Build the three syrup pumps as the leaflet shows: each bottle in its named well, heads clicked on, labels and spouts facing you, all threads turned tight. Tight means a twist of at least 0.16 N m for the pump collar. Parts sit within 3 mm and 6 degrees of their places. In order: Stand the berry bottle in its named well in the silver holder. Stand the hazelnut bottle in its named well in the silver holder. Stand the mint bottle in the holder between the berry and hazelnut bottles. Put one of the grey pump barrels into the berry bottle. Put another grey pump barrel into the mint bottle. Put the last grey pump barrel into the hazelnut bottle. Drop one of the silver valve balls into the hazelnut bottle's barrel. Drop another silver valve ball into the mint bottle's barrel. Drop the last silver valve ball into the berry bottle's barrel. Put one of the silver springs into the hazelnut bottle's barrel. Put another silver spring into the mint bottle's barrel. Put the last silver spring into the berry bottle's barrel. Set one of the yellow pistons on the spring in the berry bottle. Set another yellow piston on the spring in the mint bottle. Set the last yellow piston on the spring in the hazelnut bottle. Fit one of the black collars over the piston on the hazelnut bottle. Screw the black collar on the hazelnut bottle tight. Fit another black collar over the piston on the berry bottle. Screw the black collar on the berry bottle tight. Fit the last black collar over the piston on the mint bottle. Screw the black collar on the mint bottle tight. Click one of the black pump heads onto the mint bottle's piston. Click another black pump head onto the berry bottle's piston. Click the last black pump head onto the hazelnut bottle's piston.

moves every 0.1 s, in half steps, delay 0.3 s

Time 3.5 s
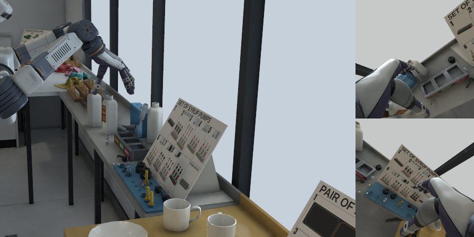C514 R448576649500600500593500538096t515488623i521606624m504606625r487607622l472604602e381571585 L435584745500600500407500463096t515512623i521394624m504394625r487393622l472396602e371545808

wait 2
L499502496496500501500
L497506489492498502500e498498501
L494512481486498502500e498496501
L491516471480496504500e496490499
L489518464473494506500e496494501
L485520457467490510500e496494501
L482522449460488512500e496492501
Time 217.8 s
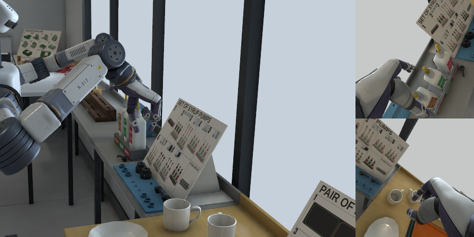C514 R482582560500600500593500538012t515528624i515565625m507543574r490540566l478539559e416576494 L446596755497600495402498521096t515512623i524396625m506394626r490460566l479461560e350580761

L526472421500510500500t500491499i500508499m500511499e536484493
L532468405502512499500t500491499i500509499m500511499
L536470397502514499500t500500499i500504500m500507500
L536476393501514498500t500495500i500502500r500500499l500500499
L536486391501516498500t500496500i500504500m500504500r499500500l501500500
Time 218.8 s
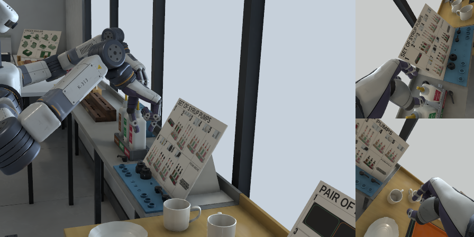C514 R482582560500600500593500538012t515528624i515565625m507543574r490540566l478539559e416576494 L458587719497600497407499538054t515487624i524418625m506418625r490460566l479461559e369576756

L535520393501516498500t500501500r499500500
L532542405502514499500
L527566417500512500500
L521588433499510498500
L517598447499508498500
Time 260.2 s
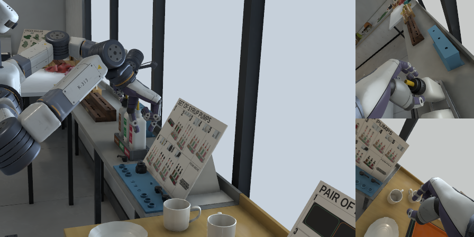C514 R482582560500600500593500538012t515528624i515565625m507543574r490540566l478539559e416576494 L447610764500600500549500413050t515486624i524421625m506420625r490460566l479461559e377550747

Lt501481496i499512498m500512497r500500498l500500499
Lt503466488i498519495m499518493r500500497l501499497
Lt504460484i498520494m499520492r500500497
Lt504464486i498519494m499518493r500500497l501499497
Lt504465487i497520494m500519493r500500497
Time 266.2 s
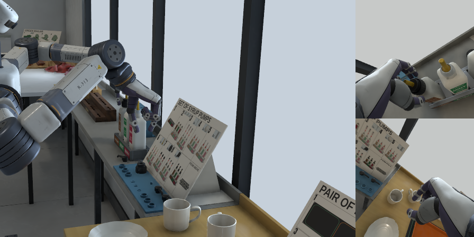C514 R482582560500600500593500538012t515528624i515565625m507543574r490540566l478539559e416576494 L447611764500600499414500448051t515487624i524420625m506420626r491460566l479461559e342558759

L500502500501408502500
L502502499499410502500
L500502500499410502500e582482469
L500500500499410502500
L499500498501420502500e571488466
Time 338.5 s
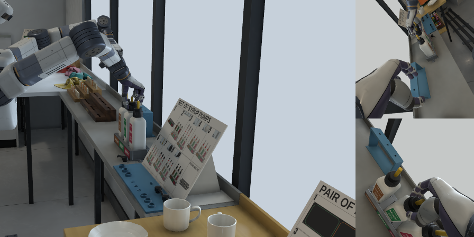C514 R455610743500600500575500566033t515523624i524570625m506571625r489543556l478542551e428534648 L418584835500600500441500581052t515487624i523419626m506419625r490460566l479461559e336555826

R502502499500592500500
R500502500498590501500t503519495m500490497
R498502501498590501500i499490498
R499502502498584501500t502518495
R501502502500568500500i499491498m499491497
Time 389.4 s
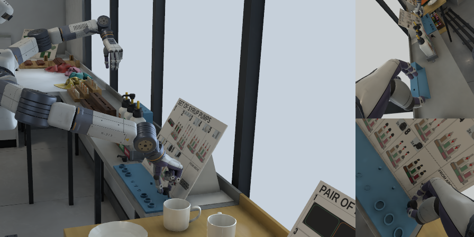C514 R495646614500600500570500571010t516530624i516564625m507544563r490541556l478542551e405575575 L419584835500600500441500581052t515487624i523419626m506419625r490460566l479461559e336554826

R471454597500538500500t503531487i506470486
R471454599500538500500t504534485i507468485
R471454597501538502500t504534484i507467483
R471452599501538502500t503533485i506467484
R471452599502538499500t503532486i506468485e548460548
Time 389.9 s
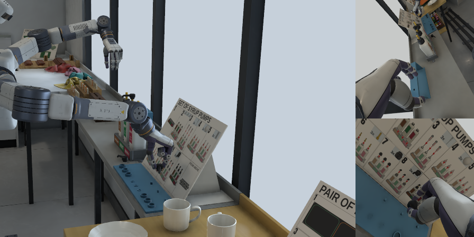C514 R489633636501600499588500548009t516530624i515563625m507545563r490542556l478542551e403572574 L419584835500600500441500581052t515487624i523419626m506419625r490460566l479461559e336554826

R471454599500538500500t503531487i506469486
R471454597500538500500t503530487i504470486
R469454599501538502500t503529488i505471487
R469454599500538500500t503528489i504472488e556448594
R471454597500538500500t504527489e550444602
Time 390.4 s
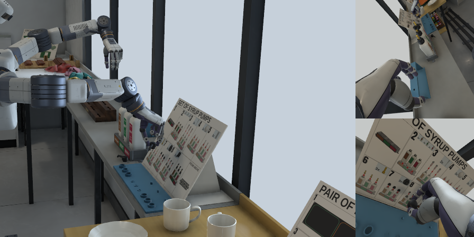C514 R482622660501600500598499518008t515531624i516564625m507545563r490542556l478542551e414563585 L419584835500600500441500581052t515487624i523419626m506419625r490460566l479461559e336555826

R471452597500538500500i503472488e544446610
R471452599501538502500t506528489i501471487e537452616
R469454599501538502500t508529488i502470486e529456623
R469454599500538500500e516448627
R469454597500536500500t506529488i504472487e505452628
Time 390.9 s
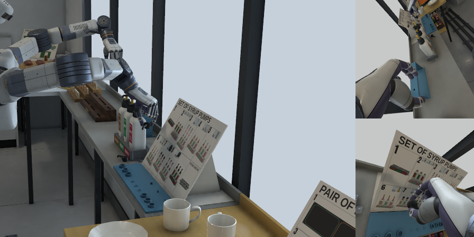C514 R474610684501600500599499486008t513531623i519563625m507545563r490542556l478542551e427551607 L419584835500600500441500581052t515487624i523419626m506419625r490460566l479461559e336554826

R469452599500536500500t503528489i505473489e499460628
R472456592498534501500e495474621
R476462580498530501500e490482605
R481472562500524500500e488486583
R486480542500518500500t503526490i504473489e486486557
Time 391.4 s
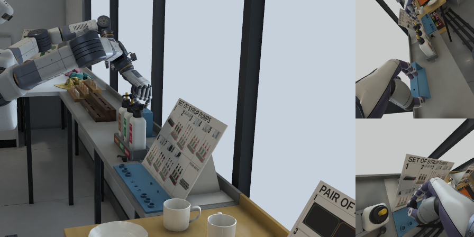C514 R467599708500600500590500456009t516531624i517563625m507545563r490542556l478542551e430540638 L419584835500600500441500581052t515487624i523419626m506419625r490460566l479461559e336555826

R492488523500510500500e487488533
R498494509t502518494i501481493r500501499
Rt504511497i496487496m500501499l500500499
Rt506513496i497486495
Ri500487496
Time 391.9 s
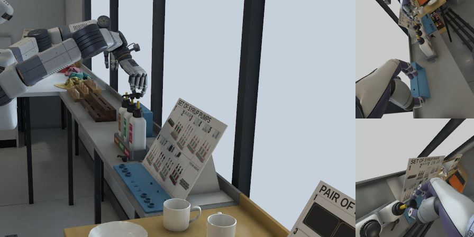C514 R462592722500600499580499439008t515531624i522563626m507545563r490542556l478542551e427536657 L419584835500600500441500581052t515487624i523419626m506419625r490460566l479461559e336555826

R500502500502500499500t502513496i501488496
R503510503m500500501
R506518505
R505522503t499513496i502485495
R502520501t499514496i502484495
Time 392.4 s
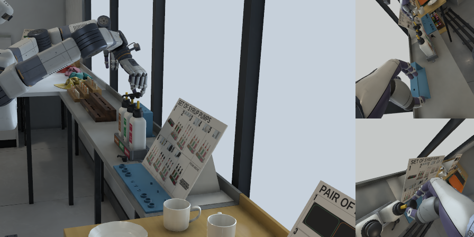C514 R462592723500600499579499439010t518530624i515564625m507546562r490543555l478542550e427536657 L419584835500600500441500581052t515487624i523419626m506419625r490460566l479461559e336555826

R500518500t499515496
R500516500
R500514500t501519494i503481493r500500501l500500501
Rt502522492i504477491
Rt502526490i505474489
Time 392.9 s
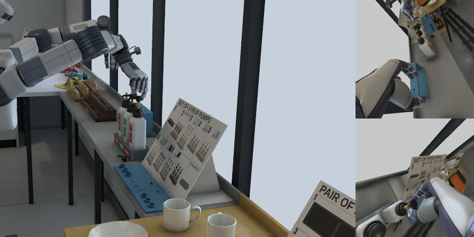C514 R463596723501600500579499439010t517530624i515564625m507545563r490543555l478542550e428538658 L419584835500600500441500581052t515487624i523419626m506419625r490460566l479461559e336555826

Rt503530487i506471487
Rt503533485i506467484
R500510500t503534484i507466483
R500516500
R502522499t503533485i506467484
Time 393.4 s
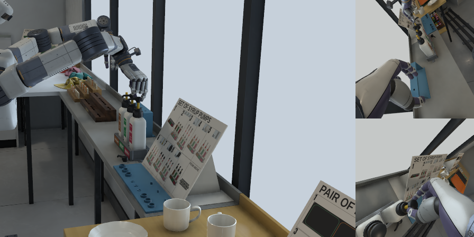C514 R463597723501600500579499439009t517531624i515564625m507545563r490543556l478542551e428539658 L418584835500600500441500581052t515487624i523419626m506419625r490460566l479461559e336555826

R502528499t502531486i506468485
R502528499t502530487i506469486
Rt502529487i506470486
R502516499t502528488i505470487
R502512499i506471487
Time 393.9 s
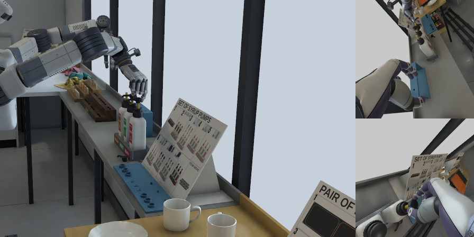C514 R463598723501600500579499439008t517531624i515564625m507546563r490543556l478542551e429539658 L418584835500600500441500581052t515487624i523419626m506419625r490460566l479461559e336555826

R502506499
R500500500t502529488i506470486
R500498500
hold
hold
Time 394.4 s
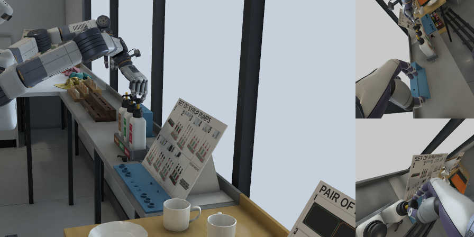C514 R463598723501600500579499439009t516531623i515563625m507546563r490543556l478542551e429539658 L418584835500600500441500581052t515487624i523419626m506419625r490460566l479461559e336555826

Rt500522492i504476491m500500499r500500499l501500499
Rt500514496i503485495l500500499
Rt500505499i501495499m500500499l500501500
Rt501499500i500501500m500500501r500500501l500500501
Rt501498500i500503500r500500501
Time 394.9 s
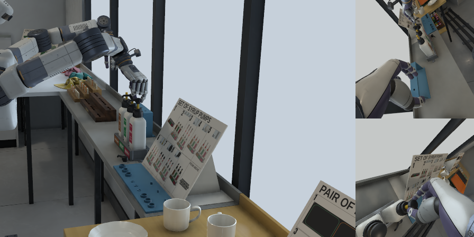C514 R463598723500600500579500439009t516531624i515563625m507546563r490543556l478542551e429539658 L419584835500600500441500581052t515487624i523419626m506419625r490460566l479461559e336555826

Rt501496500i500505500
Rt500491500i500509500m500499505r500499502l500500502
Ri499506500m500498507r500498506l501498504
Rt499495500i500503500m500498507r500499505l501497504
Rt499499500m500500506l501498505
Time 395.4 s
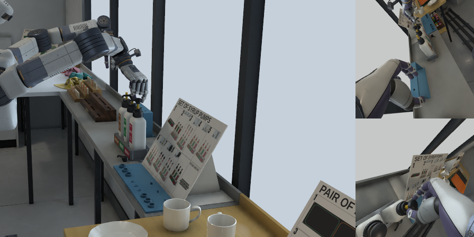C514 R463598723500600500579500439014t516527624i515567625m507546563r490543556l478542551e429539658 L419584835500600500441500581052t515487624i523419626m506419625r490460566l479461559e336555826

Rm500500504r500500502l501499504
Rr500500502l500500503
Rm500500501r500500502
Rr500500502l500500501
Rm500500501
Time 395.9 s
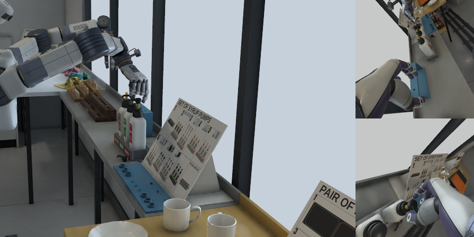C514 R463598723500600500579500439024t515520624i515573625m507544572r490541562l479539557e429539658 L419584835500600500441500581052t515487624i523419626m506419625r490460566l479461559e336555826

R500492500r500499501 L496500493t500495500i500510500m500510500
R500478500r500499501 L487500479501504498500
R499466482500496500500e493478477 L475500458505508494500i500506500m500505500
R494468452500486500500e494474439 L461498434505512490500t500496500i500502500m500502500
R491474421500476500500e497478401 L457498413505516488500t499496500
R489482403500468500500e496488376 L460498397507518488500t499496500
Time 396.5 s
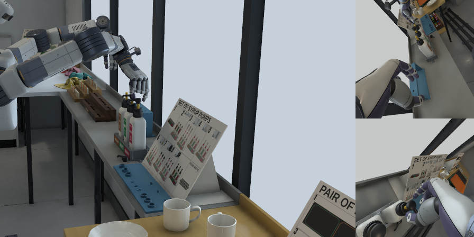C514 R463596723500600500580500439023t515520624i515573625m507543574r490540566l478539560e429539657 L417584832501600500443500582039t516483624i523428626m506428625r490460566l479461559e334555827

R490484392500466500500e489496361 L475500389507518488500t500498500i500502500m500502500
R490490390500466500500e482508359 L490500386507518488500t501492499i500505499m500505499r500500498l500500499
R488488393500466500500e473516358 L505500386504518486500t500499500i501500500m501500500r500500501l501500500
R488488393500464500500e464526360 L518500386504518486500i500498500m500498500r500500501
R488488393501464502500e456538363 L525502388505516488500l500500501
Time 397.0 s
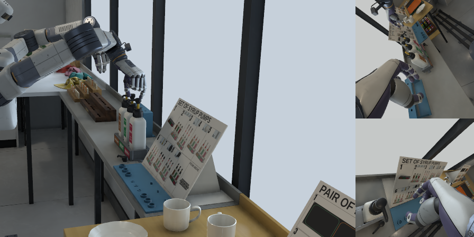C514 R461590702501600500591499459023t515520624i515573625m507543574r490540566l478539560e427534634 L409584810511599506454500589033t515478624i523430626m506430625r490460566l479461559e319557830

R490488390501464502500e447548368 L526502387505516488500
R490486392500466500500 L526500387502516487500
R490486392498466501500 L525500390502518487500
R488488393498466501500 L526504392502518487500e553478482
R488488391500464500500 L530508391502516487500e556474477
